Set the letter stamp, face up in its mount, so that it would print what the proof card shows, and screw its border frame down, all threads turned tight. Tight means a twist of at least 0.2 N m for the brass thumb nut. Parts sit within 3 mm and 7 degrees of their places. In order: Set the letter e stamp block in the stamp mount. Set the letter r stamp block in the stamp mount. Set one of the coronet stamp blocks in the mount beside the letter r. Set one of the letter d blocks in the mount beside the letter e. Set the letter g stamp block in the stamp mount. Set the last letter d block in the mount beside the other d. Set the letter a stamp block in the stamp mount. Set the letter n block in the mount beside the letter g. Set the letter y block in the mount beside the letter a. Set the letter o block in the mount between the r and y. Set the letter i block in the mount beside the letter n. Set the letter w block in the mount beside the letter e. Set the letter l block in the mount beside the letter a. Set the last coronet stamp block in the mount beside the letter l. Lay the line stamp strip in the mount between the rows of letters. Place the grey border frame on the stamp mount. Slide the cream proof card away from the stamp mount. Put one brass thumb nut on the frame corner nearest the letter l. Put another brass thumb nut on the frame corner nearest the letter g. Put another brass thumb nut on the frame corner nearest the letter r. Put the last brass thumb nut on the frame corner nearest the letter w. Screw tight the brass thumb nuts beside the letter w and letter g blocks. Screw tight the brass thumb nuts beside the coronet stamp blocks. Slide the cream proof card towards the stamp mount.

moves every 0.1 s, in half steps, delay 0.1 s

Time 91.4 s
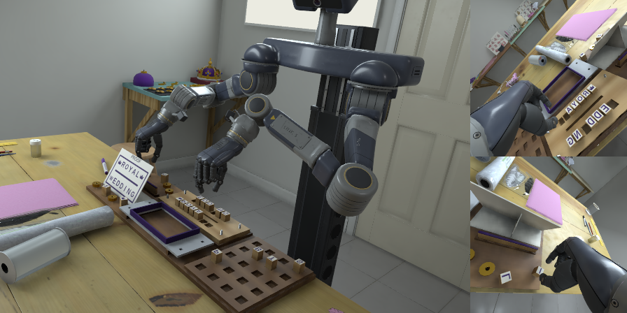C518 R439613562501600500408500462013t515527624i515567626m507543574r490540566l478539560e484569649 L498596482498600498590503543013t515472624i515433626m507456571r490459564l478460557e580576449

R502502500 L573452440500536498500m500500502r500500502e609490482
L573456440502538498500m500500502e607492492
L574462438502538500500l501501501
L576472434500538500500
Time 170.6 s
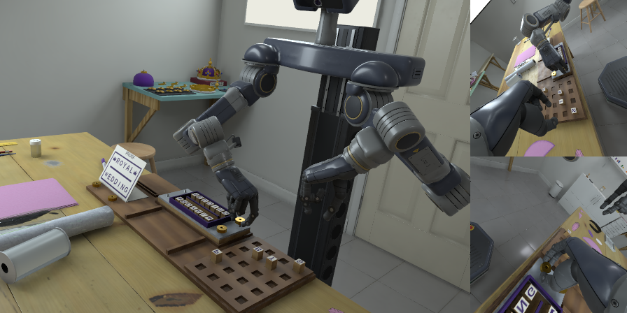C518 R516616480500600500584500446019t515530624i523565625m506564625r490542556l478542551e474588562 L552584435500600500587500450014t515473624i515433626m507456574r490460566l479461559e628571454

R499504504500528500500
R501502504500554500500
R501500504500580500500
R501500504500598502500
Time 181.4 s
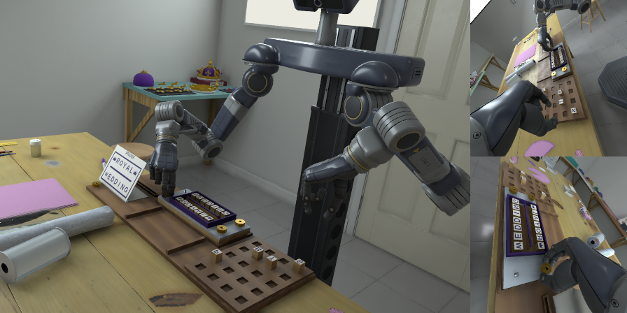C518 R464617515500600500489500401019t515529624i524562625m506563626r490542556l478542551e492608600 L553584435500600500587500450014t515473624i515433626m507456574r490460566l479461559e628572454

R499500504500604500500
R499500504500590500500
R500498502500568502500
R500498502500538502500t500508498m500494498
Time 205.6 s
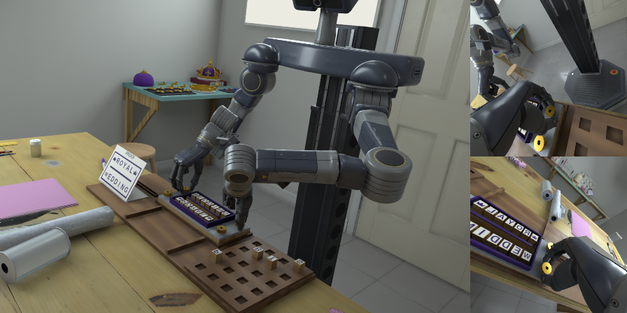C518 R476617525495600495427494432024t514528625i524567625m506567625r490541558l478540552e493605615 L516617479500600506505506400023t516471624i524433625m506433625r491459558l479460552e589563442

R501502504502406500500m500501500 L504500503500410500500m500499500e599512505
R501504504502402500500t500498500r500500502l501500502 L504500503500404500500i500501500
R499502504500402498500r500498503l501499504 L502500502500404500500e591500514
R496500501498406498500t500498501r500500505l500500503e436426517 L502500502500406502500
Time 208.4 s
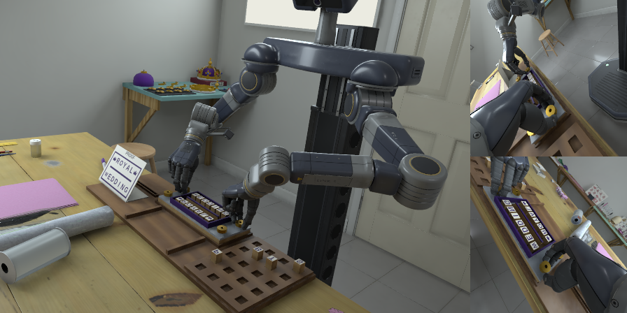C518 R475618526496600495449494414016t507532623i524565626m507561624r490541557l478541551e486596624 L517617479498600505531506405018t516469624i524435625m506436624r490459557l479459552e599564443

R513496498498586498500t509505500i499496499m500501500r500500502l500500501 L500498502500588498500t500498500i500501500m500501500l500501501e397480497
R511498498500568498500t505497501i500501500m500506501r500499504l500499503 L500498502500568498500t500500499i500498500m500499500r500500501l500501501
R509500497502538500500t505493501i500503500m500508501r500499507l501498507 L500498502500538500500t500501499i500497500m500497500
R508502499502514500500t505494501i500503500m500507501
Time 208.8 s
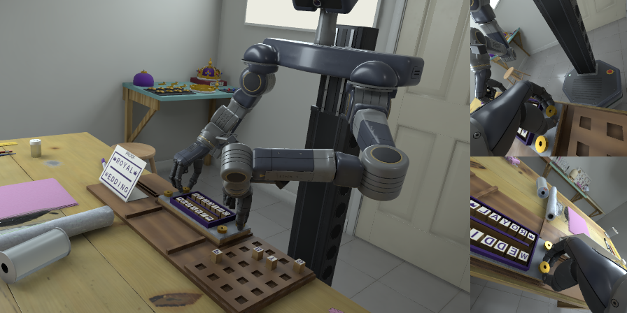C518 R476617525495600495414493449022t513529624i524566626m506565625r491540561l478540555e494607609 L516617479501600506482506402022t517471624i524434625m506434625r491459558l478460553e583562443

Rt503495500r500500504 L502498502500502500500
Rt501498500m500501500l500500502
Rr500500502 Lm500501500
R500500502t499501500
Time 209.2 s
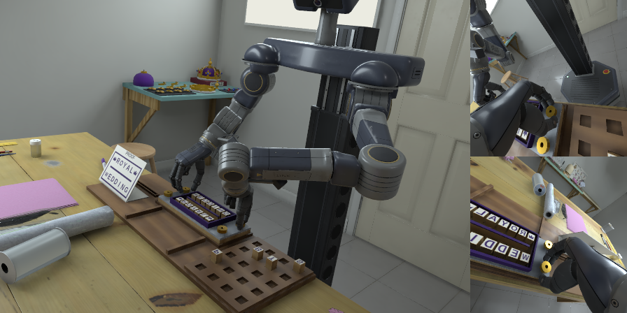C518 R476617525495600496413493450029t516525624i524568626m506569625r491540565l479539559e494607608 L517617479501600506481506402024t516471623i524433625m506433625r491459558l478460553e582562443

L500500502t500500501
hold
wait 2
R502500500500494500500 L502498502500496500500t500499499
R502500500500470500500 L504498501500472500500e529504497
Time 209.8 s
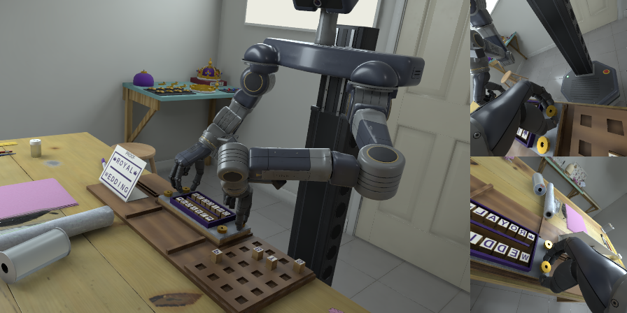C518 R476617525495600496414494449028t515525624i524568626m506569625r491540566l479540559e494607608 L516617479501600506482506402024t516472624i524433625m506434625r491459558l478460553e582562443

R502500500502444500500 L504500501500442500500
R502498502502422500500 L506500501500422500500e587514499
R502498502500408500500 L504498501500410500500
R499500504498404498500 L504500503500404500500e600508511
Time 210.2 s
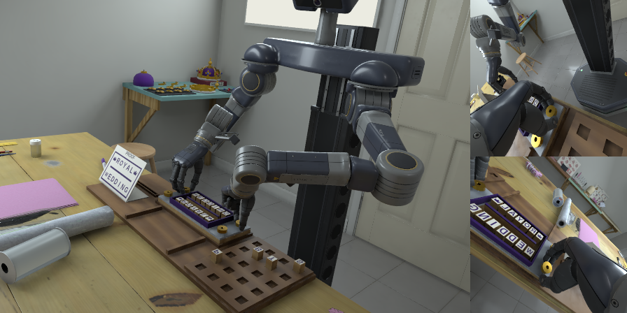C518 R476617525496600496445495416028t515525624i524568626m506569625r491540566l479540559e485596624 L517617479499600505527506404023t516471623i524433625m506433625r491459558l478460553e600564443

R497500504498404498500 L502500502500404502500
R498498502498406500500 L502500500500406502500m500499500
R496498499498412500500e444440494 L502500502500414500500e556500514
R496498497498420498500m500499500 L503500505500422500500e539524521
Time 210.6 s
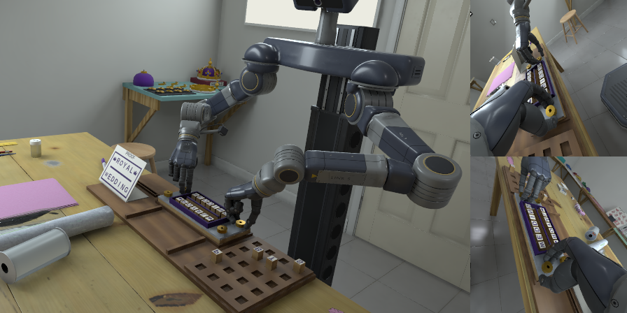C518 R476618526500600495513495401028t515525624i524568626m506569625r491540566l479540559e472579629 L517617479495600503583505445023t516471623i524433625m506433625r491459558l478460553e616564446

R498496498498422498500 L503500505500422500500
R500496500498420500500 L502498502500420500500m500501500e508566534
R502498500498418500500 L499498504500418500500
R502502500500410500500 L499498504500410502500
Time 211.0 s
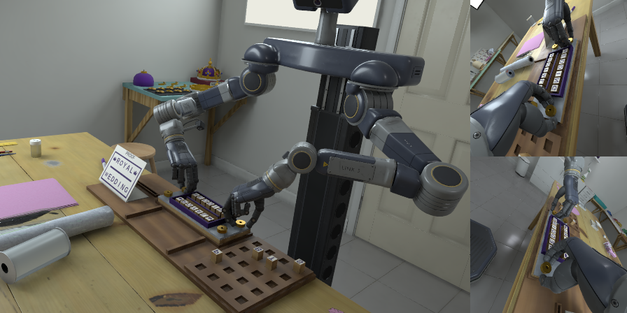C518 R475617525504600495572494431027t515525624i524568626m506567625r491540566l479540559e463574619 L517617479494600500599506509027t512474624i524432625m506433625r491459558l478460553e619578453

R500502498502398500500m500502501 L497498506500398500500t506496500
R500502498502398500500t500505500i500495500m500496501e458464389 L500500502498396500500t500498501i500505500m500499501r500501508l501501507
R500502498500412500500m500496500 L502502500498410498500t499503501
R502500500500450502500t500505500i500494500m500495500 L504502501498448498500i500505500
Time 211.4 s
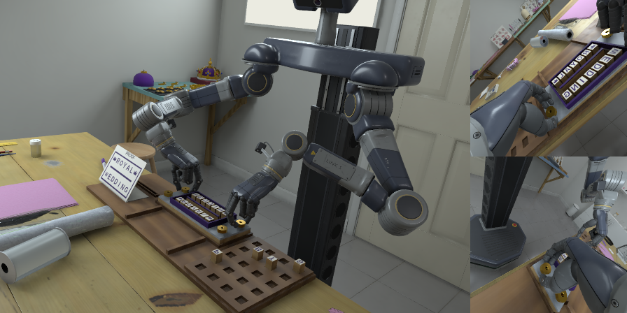C518 R475617525506600499599493488023t515528624i524566626m506566626r491540566l479540559e455568597 L517617480494600497574507567023t516472624i524435625m506433625r491460562l479461557e602597465

R504500501502510502500t500503499i500499499m500498499 L504502501498510498500t500497499i500500499m500502499l500500501e506490489
R504502503502562500500t499507498i499497499m500497499r499500498l500500499e514518563 L504502499498562498500t500492498i499501499m500504498r499499498l500499498
R501502504500596500500t501512496i499496498m500495497r500500497l500500497 L506502499498596498500t501488497i499503498m500506498r500500497l501500497
R503500505500604500500e543532607 L506502499498606498500t500490498i499504499m500504499
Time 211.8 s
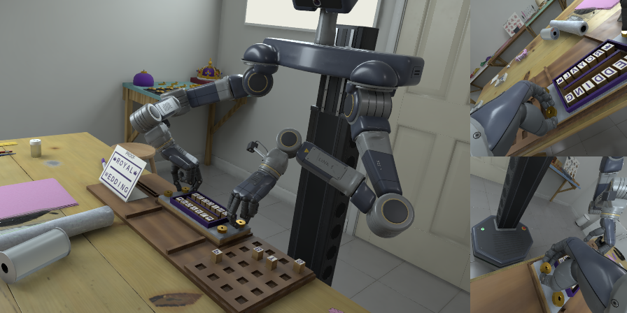C518 R475617525506600499596494471020t514529624i524564625m506564625r490540565l479540559e458571608 L517617480495600497584506553021t516471624i523436625m506435624r490460565l479461559e611590459

R504500503498596500500i499495499m500494498r500500497 L504500499500596498500i500505499r500500497l501500497
R502500502498588500500t503510498r500500497l501501498e544518576 L502500498502586500500t499493498m500504499r500500497
R502498502500584500500l501501498 L503500496502582500500l500500498
R504498503500580500500t503510498m499494498r500500497l501501498 L503500496502580500500t499493498i499505499r500500497l500500498e486428465
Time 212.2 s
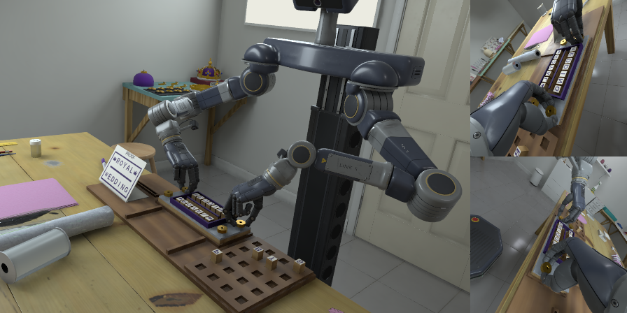C518 R476617525503600495547494412018t514530624i523564625m507564625r490540561l479540555e467575625 L517617480495600501597505478019t516469623i524436625m506434625r491460561l479461555e619567448

R504500503500578500500l500500498 L501500496502578500500
R504500503500580502500r500500497l500500498e541534521 L499498496500582500500m500505498r500499497l500499498
R506500501500586502500 L498498498500588500500
R504500501500592500500t507511497i499494498r500501498l500501498 L498498498502594500500
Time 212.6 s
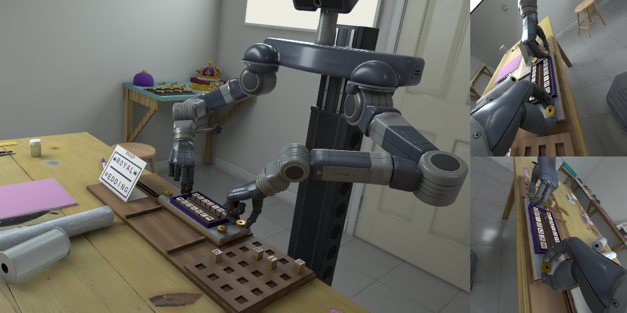C518 R476617525500600494497494400019t510530624i524564626m506564625r491540558l479541553e476583631 L517617479496600503573505432019t516469623i524436625m506435625r491460558l479460553e610563444

R506498501500598500500t511511498 L498500500502598500500m500504499r499499499l500499499
R508498499500600500500t509510498 L500500500502600500500t499494498i499505498m500503499e390486489
R511498498498592500500t508506499i499495499m500499499r499500501l500500501 L500500500500592500500t499498500i500502500m500501500r500500499
R509498495498574500500t505499500i500499499m500504500r500500504l501498503 L498498502500576500500t501500500i500499500m500499500r501501500l500501501
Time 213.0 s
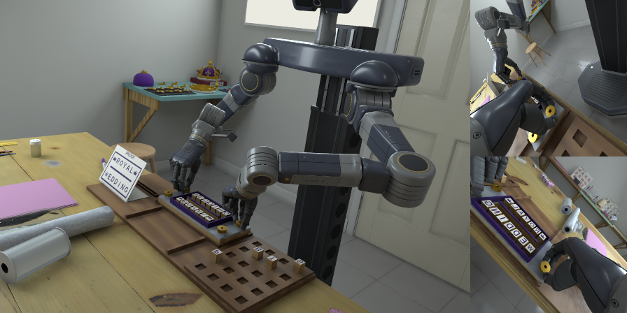C518 R475617526496600496432494427015t510532623i524565625m506560624r491541557l479541551e486601617 L517617479499600506511506401019t516469624i524436625m506435624r490459557l479459552e589562442

R509498497500524500500t505494501i500503500m501507501r499502506l500499504 L500498502500526500500t500501500i500497500m500498500
R506500499502466500500t506494501m501507501r500500507l501498506 L502498500500468500500t500501500m500497500e533504498
R502500502504428503500t504495500i500503500m501505501l500499505 L506498501500428500500
R501500504502408502500t501498500m500502500r500499503l500499504 L506498503500408500500t500501500e601516505
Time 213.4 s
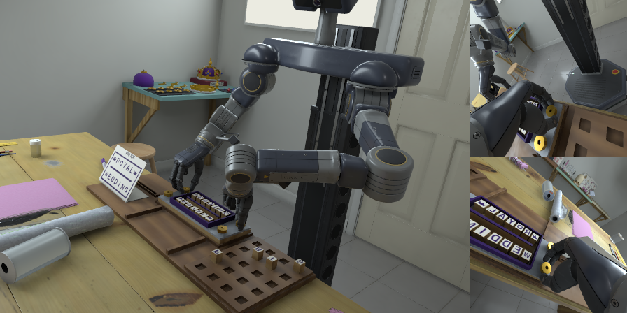C518 R476617525496600496430494429026t515527624i524567625m507567625r490541564l479539557e485598620 L517617479499600505507506400023t517471624i524433625m506433625r491460557l478460553e593563442

R501500504500402500500 L504498503500402500500e602506509
R499500504500404498500e440402553 L502500502500404500500
R496500501500406498500 L502502500500408500500
R494498501498414500500t499501500m500499500 L502500502500414502500e558496514
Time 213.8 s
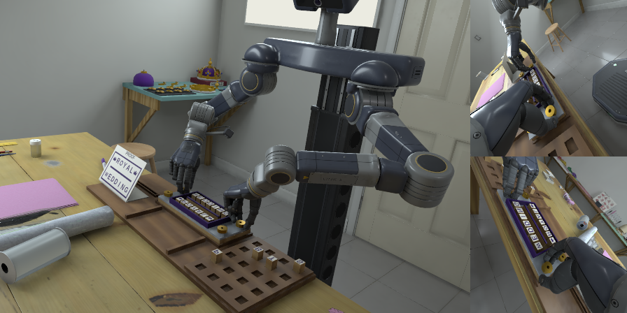C518 R477618526499600495493495400029t516524624i524569625m506569625r490540566l478539560e472578631 L517617479497600504571505430024t516472624i524433625m506432624r491460557l478460553e613563444

R494498499498420500500e461464479 L501498504500420502500e545522522
R498498500498422500500 L503498505502424500500m500501500
R500496500498420498500 L502500502500422500500t499501500i500499500r500501502l500500502e513564531
R500498500500418498500 L500500502498418500500t499502500r499499505
